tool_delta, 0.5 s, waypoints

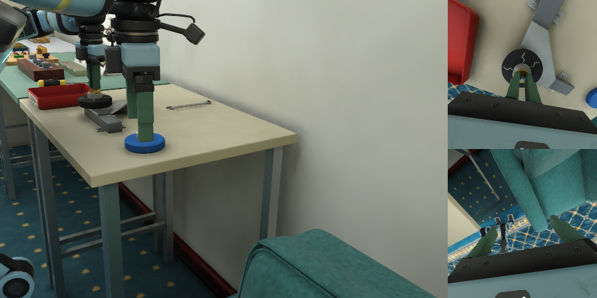R -123 194 636, 0 100 0, 32 0 -95, 110. L -379 280 1281, 0 100 0, 74 0 -68, 12. Base. Camera 380, 1 35 94, 100 -3 0

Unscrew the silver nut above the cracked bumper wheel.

R500500500 L499501500501500367488 B500500500
